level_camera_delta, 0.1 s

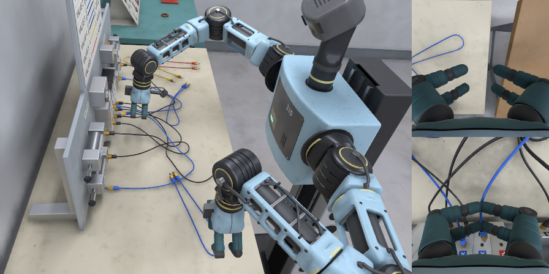R -166 758 969, -11 99 -2, 12 -1 -99, 0, tips 19 -4 109, 19 6 109, -19 6 108, -19 -3 109. L 102 652 416, 0 100 0, 12 0 -99, 35, tips 19 26 110, 19 -26 110, -19 -26 111, -19 26 110. Base. Camera 842, 7 65 76, 99 -11 0

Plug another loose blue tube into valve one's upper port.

R498501500500500501500t500516485i500479477m500480479r500520478 L500500500500500500499t500499500i500499500m500500500r500500500
